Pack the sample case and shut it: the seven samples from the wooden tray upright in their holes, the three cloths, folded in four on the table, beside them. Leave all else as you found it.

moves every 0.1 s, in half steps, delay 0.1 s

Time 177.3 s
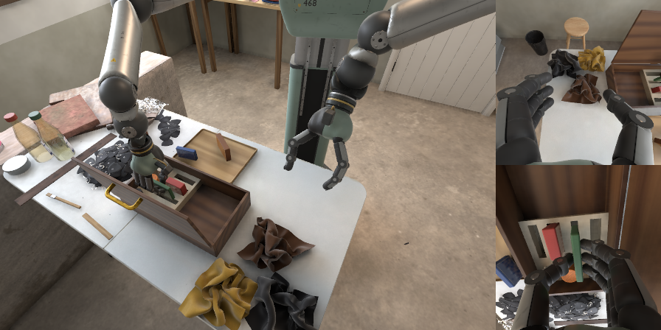C548 R426655373499600499450498414008t500486644i523511646m500511646r477511646e424550441 L530613344460571442418500557079t500549645i523452646m500453647r477452646e623522371

R504512501
R503502503
R501498502
hold
hold
R504502501
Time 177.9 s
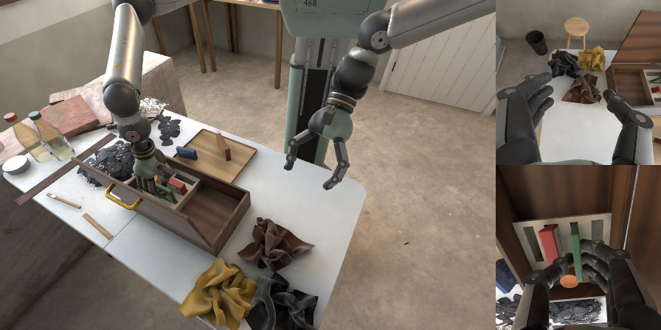C548 R426658373499600498450497413008t500486644i523511646m500511646r477511646e425552441 L530613344460571442418500557079t500549645i523452646m500453647r477452646e623522371

R504508501499500502500
R504508501
R504504501
R501504502
R501508502
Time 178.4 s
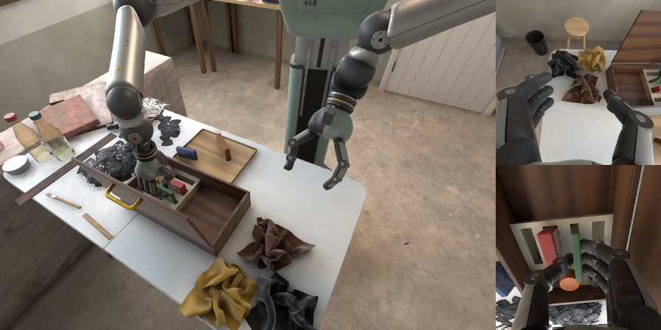C548 R426660373498600498450497413008t500486644i523511646m500511646r477511646e425553440 L530613344460571442418500557079t500549645i523452646m500453647r477452646e623522371

R501510502
R501510502t500509497i500492497m500496499r500495499
R501512504
R501512504
R501510504
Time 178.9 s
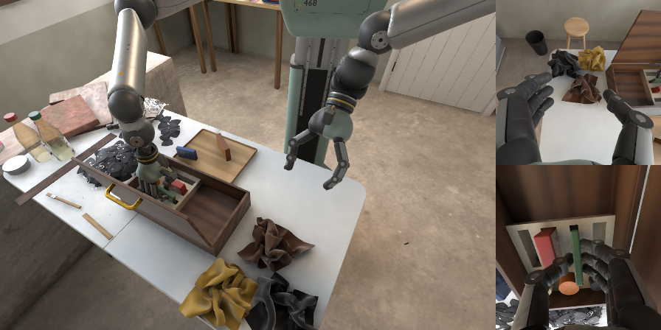C548 R427663373498600498450497413008t500486644i523510646m500511646r477511646e425554440 L530613344460571442418500557079t500549645i523452646m500453647r477452646e623522371

R501508504
hold
hold
R501500502
R501494502
R504490501498500499500
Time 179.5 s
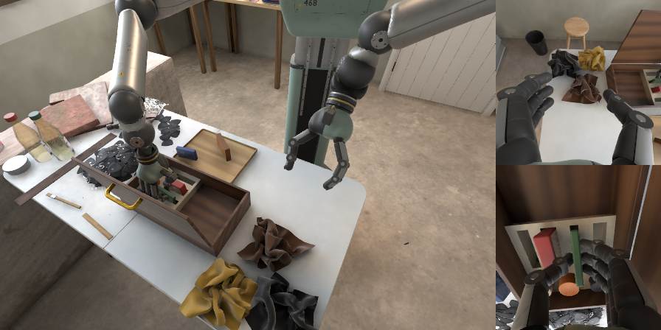C548 R426663373498600497450497413008t500485645i523510646m500511646r477511647e426555440 L530613344460571442418500557079t500549645i523452646m500453647r477452646e623522371

R506486500497500497500
R506488500495500494500
R506494500494500492500r500493497
R504500501495500490500
R502502501495500490500
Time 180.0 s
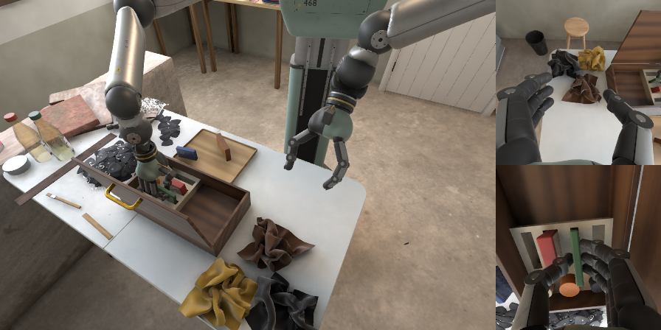C548 R427661372503600494450496414008t500485645i523510646m500511646r477511647e424554442 L530613344460571442418500557079t500549645i523452646m500453647r477452646e623522371

R499502504493500489500
R498502506493500488500
R496502505493500488500
R494502505493500489500
R496504507494500492500
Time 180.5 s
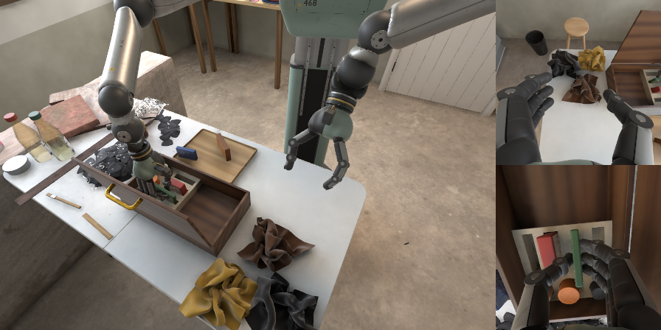C548 R427662372514598488449497414008t500485645i523510646m500511646r477510646e422555446 L530613344460571442418500557079t500549645i523452646m500453647r477452646e623522371

R496506507494500492500
R496504505
R499502504499500498500
Rm500497499r500495499
hold
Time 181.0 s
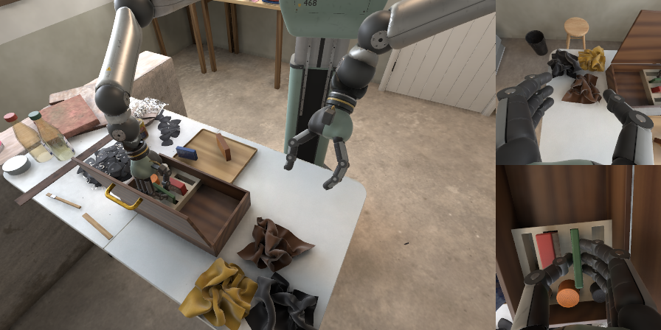C548 R426663373519597485449496414008t500485645i523510647m500511646r477510646e421556449 L530613344460571442418500557079t500549645i523452646m500453647r477452646e623522371

R501500502
R501496502
R501492502
R501490502
R504490501
R504492501
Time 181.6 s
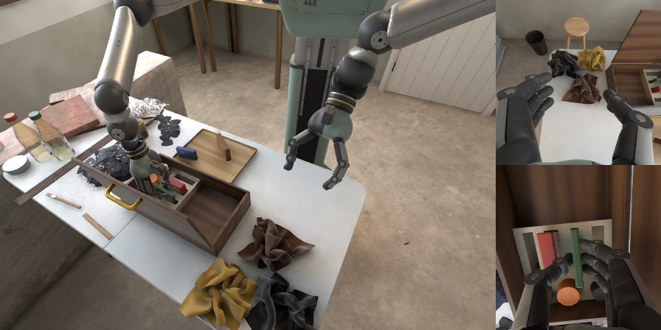C548 R426662373519597485449497414008t500485645i523510646m500511646r477511647e421556450 L530613344460571442418500557079t500549645i523452646m500453647r477452646e623522371

hold
hold
hold
R501496502497500495500
R501498502495500490500r500493497
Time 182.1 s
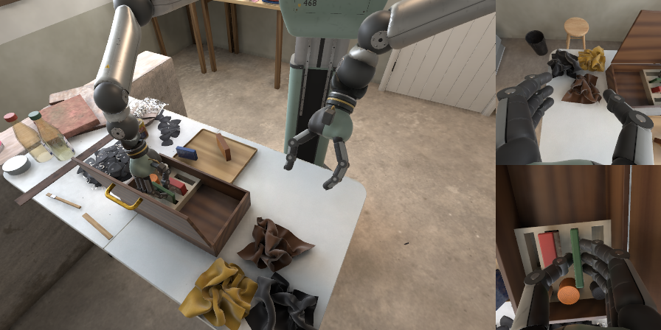C548 R426661373519597485449497414008t500485645i523510646m500511646r477511647e421556450 L530613344460571442418500557079t500549645i523452646m500453647r477452646e623522371

hold
R501500504497500495500
R501502502499500498500
R501504502
R502504501
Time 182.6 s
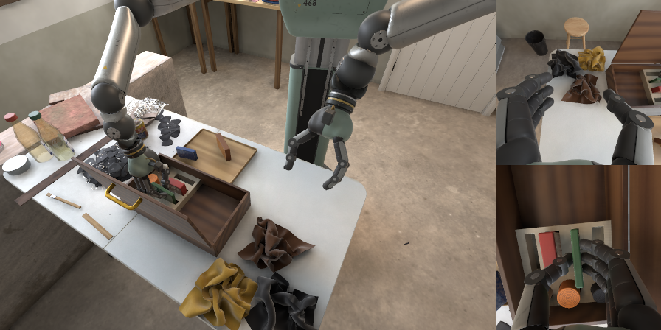C548 R426662373524595483449497414008t500485645i523510646m500511646r477510647e420556451 L530613344460571442418500557079t500549645i523452646m500453647r477452646e623522371

R501504502
R501504504501500502500
R501504504503500505500
R501504502503500505500
R502506501503500505500
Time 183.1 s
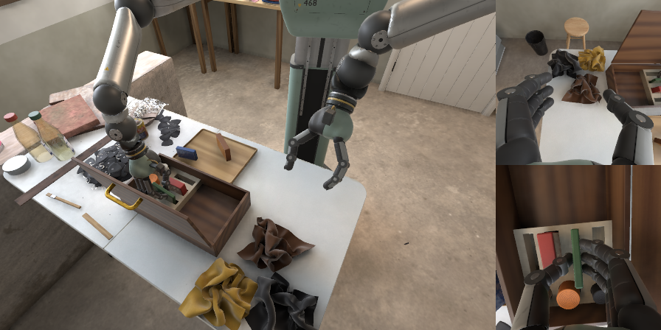C548 R426663373522596484449497414008t500485645i523510647m500511646r477510646e421557450 L530613344460571442418500557079t500549645i523452646m500453647r477452646e623522371

R504508501503502505500
R503508503503502505500
R503508503i500492496r500495498
hold
hold
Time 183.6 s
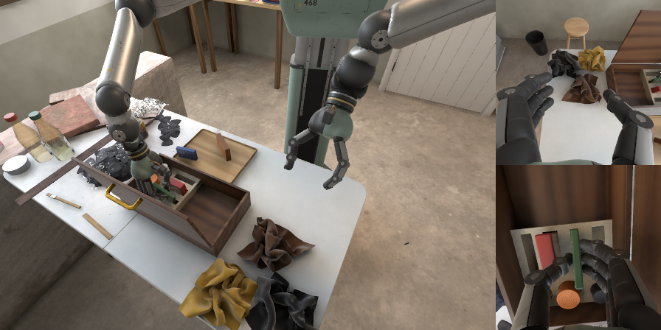C548 R426664373519597485449496414008t500485645i523510646m500511646r477510646e421557449 L530613344460571442418500557079t500549645i523452646m500453647r477452646e623522371

R501494502
R502480501
R502464499
R505456497e497478497
R508468486
R511486472
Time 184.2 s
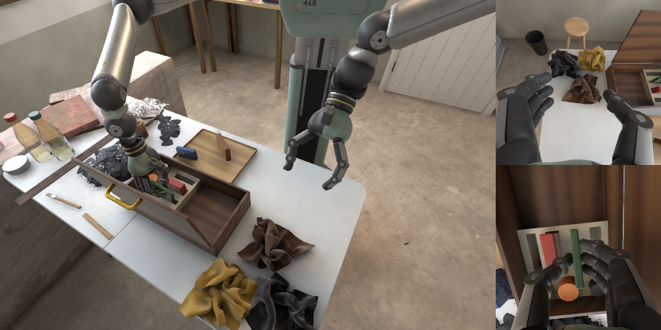C548 R426658372519597485449497414008t500485645i523510646m500511646r477510646e420554450 L530613344460571442418500557079t500549645i523452646m500453647r477452646e623522371

R509500471
R506506481
R504510493
R502508501
R501506504501500502500
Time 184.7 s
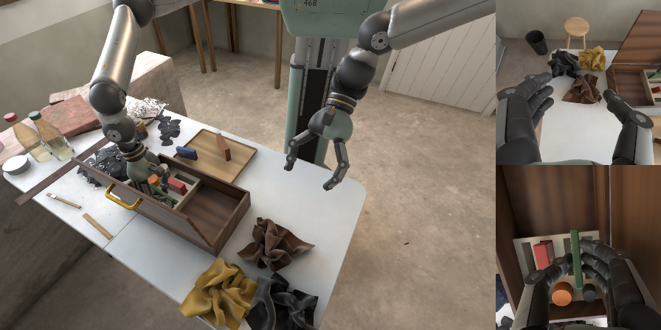C548 R428658366519597485449497414008t500485645i523510646m500511646r477510646e423554444 L530613343460571442418500557079t500549645i523452646m500453647r477452646e623522371

R499504504503500505500
R499504504504500507500
R499504504506500508500i500494498
R499504504506500508500
R498504506506500508500
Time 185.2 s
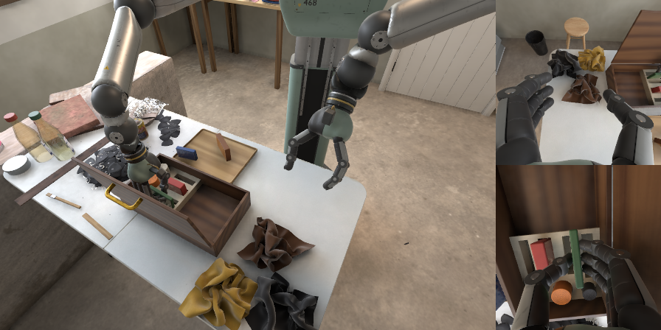C548 R427659367515598488449497414008t500485645i523509645m500511646r477511647e424555443 L530613344460571442418500557079t500549645i523452646m500453647r477452646e623522371

R498504506506498508500
R499504504507498511500
R499504504507500511500
R499504504505500510500
R498504506506498508500
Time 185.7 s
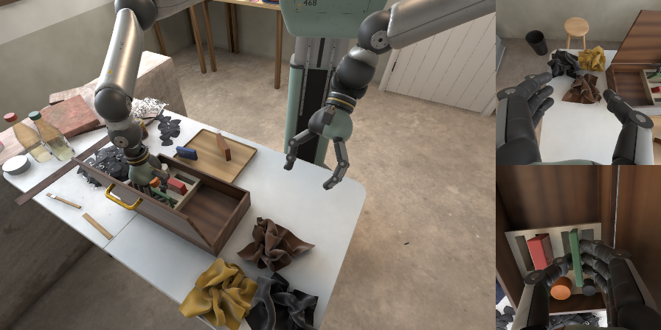C548 R425660367507599493450498414008t500485645i523509645m500511646r477511647e426555439 L530613344460571442418500557079t500549645i523452646m500453647r477452646e623522371

R498502506506498508500
R499504504505500510500
R499506504506500508500
R501504504505500506500
hold
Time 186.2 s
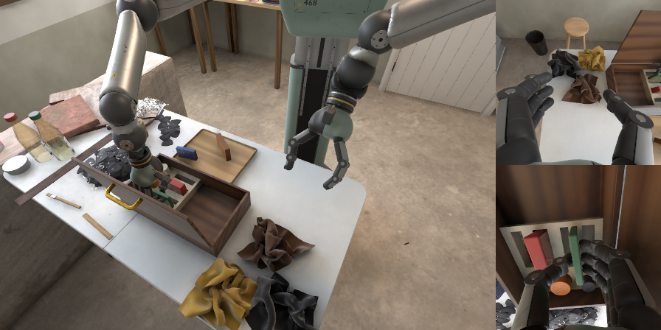C548 R425661368501600498450498413008t500485645i523509645m500511646r477511647e428555436 L530613344460571442418500557079t500549645i523452646m500453647r477452646e623522371

Ri500495499r500493497
hold
hold
R502498501
R504492501
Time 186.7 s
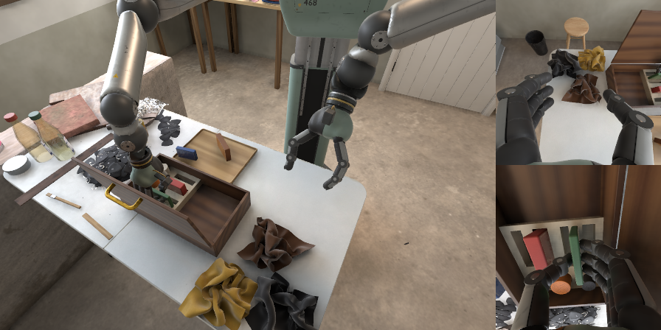C548 R424661368499600499450498413008t500485645i523510646m500511646r477511647e428555435 L530613344460571442418500557079t500549645i523452646m500453647r477452646e623522371

R508488509
R512488516
R515492521
R515494521
R508496515
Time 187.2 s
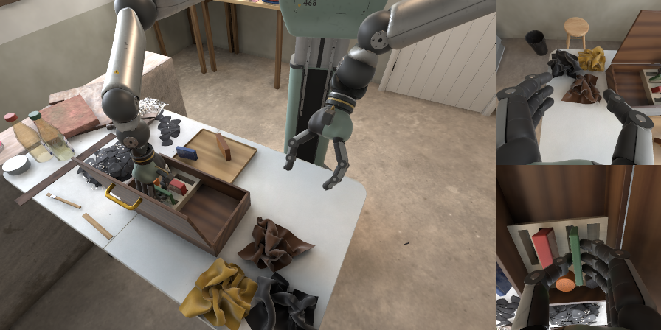C548 R426660371499600499450498413008t500485645i523510646m500511646r477511646e426554438 L530613344460571442418500557079t500549645i523452646m500453647r477452646e623522371

R505498506501500498500
hold
hold
R501500504498500493500
R498502506495500488500
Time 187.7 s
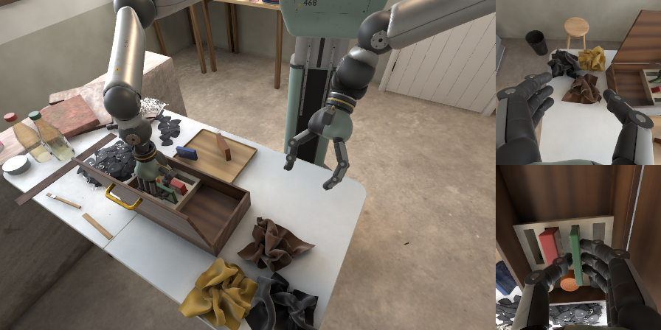C548 R427660372500600499450499413008t500485645i523510646m500511646r477511646e425554439 L530613344460571442418500557079t500549645i523452646m500453647r477452646e623522371

R496502505
R499502502499500498500
hold
R504502501
R504502501
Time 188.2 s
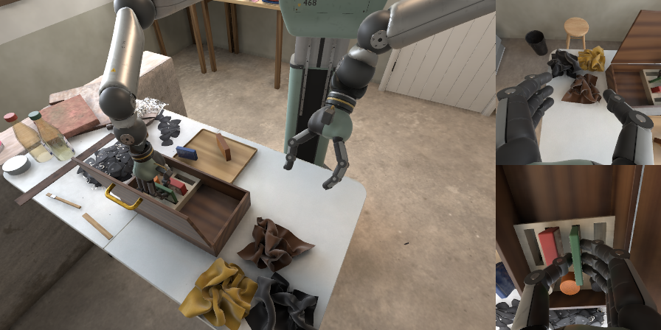C548 R426661373506600497450500413008t500485645i523510646m500511646r477511646e425555441 L530613344460571442418500557079t500549645i523452646m500453647r477452646e623522371

R501502502501500502500
R501502502
R504502501503500505500
R504502501503500505500
R504502499501500504500i500493497
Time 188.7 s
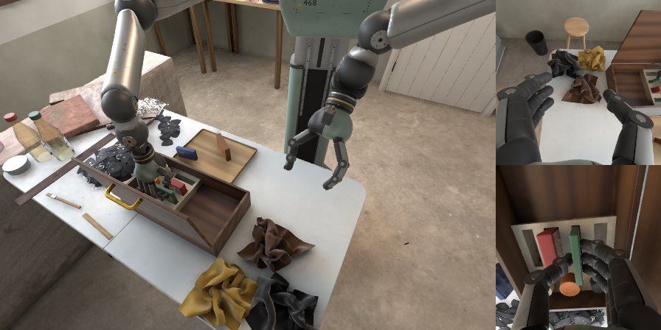C548 R427662373504600498450501413008t500485645i523510646m500511646r477511646e425555440 L530613344460571442418500557079t500549645i523452646m500453647r477452646e623522371

R504502501
Re505494491
hold
hold
R502502501
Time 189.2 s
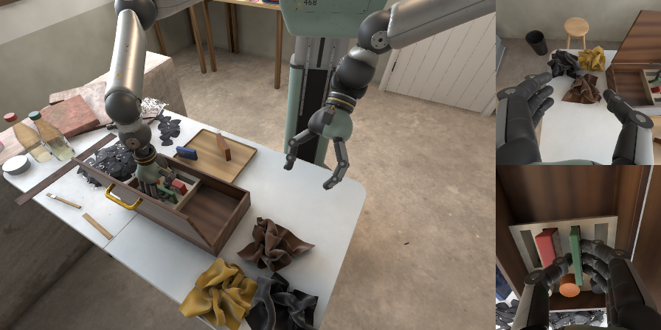C548 R427663373502600499450500413008t500485645i523510646m500511646r477511646e426554439 L530613344460571442418500557079t500549645i523452646m500453647r477452646e623521371

R502506501
hold
hold
hold
Rt500505499i500497499m500498500r500497499
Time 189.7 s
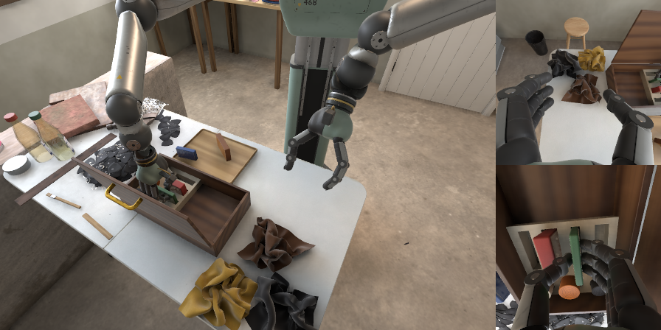C548 R427664373502600499450500413008t500485645i523510646m500511646r477511646e426555438 L530613344460571442418500557079t500549645i523452646m500453647r477452646e623522371

Rt500501500i500499500m500499500r500499500
Rt500499500i500501500m500501500r500501500
hold
Rt500499500i500501500m500502500r500501500
Ri500502500r500501500
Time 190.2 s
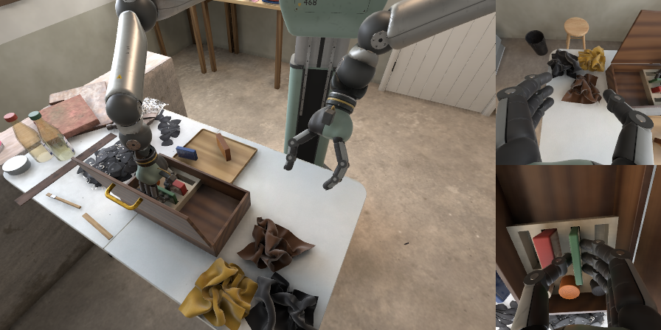C548 R427664373502600499450500413011t500483645i523511647m500512647r477512647e426555438 L530613344460571442418500557079t500549645i523452646m500453647r477452646e623522371

Rt500496500i500504500m500504500r500504500
hold
hold
hold
Rt500499500
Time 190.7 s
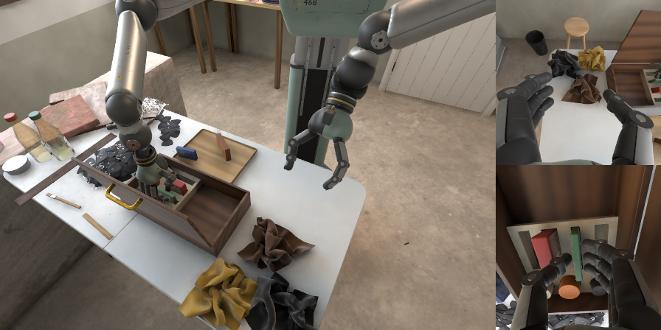C548 R427664373502600499450500413018t500480645i523515647m500516647r477516647e426555438 L530613344460571442418500557079t500549645i523452646m500453647r477452646e623522371

Rt500499499
hold
hold
R504494501
R502486501
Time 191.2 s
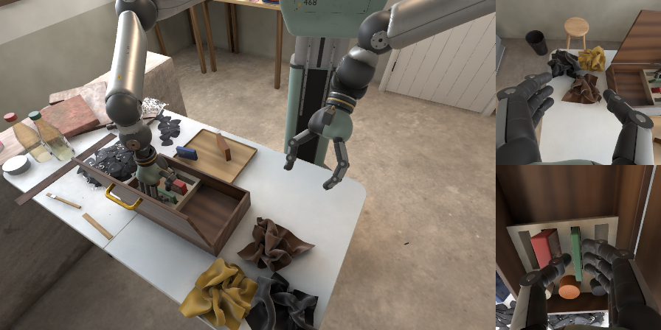C548 R427664373502600499450500413019t500480644i523515647m500516647r477516647e426555438 L530613344460571442418500557079t500549645i523452646m500453647r477452646e623522371

R500474500
R502458501t500501501m500501500
R503460503i500502500r500501500
R503478503t500502500
Rt500501500m500501500
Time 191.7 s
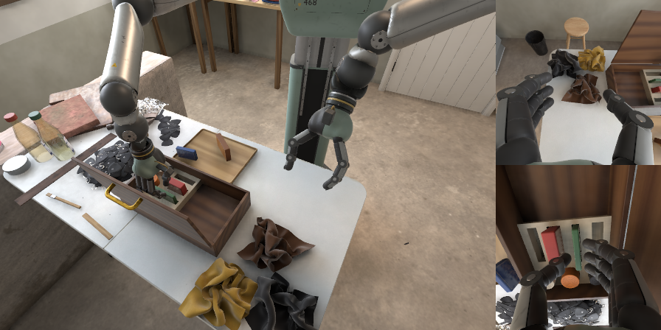C548 R427657373502600499450500413019t500480645i523516647m500517647r477516647e425552440 L530613344460571442418500557079t500549645i523452646m500453647r477452646e623522371

Rr500501500
hold
R508490509500496500500t500497500i500504500m500504500r500504500
R520474525501486502500t500494500i500507500m500507500r500507500
R529466536501480504500t500490500i500510500m500510500r500510500
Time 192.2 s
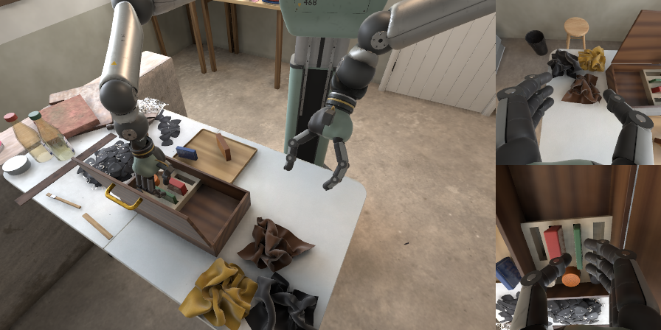C548 R428655374502600499452500412022t500479645i523519647m500519647r477519647e425551441 L530613344460571442418500557079t500549645i523452646m500453647r477452646e623522371

R531468541500478506500t500489500i500511500m500511500r500511500
R533476543501478504500t500488500i500512500m500512500r500512500
R537484545501480504500t500488500i500512500m500512500r500512500
R537488545501480504500t500487500i500512500m500512500r500512500
R538490547501478504500t500487500i500512500m500512500r500512500
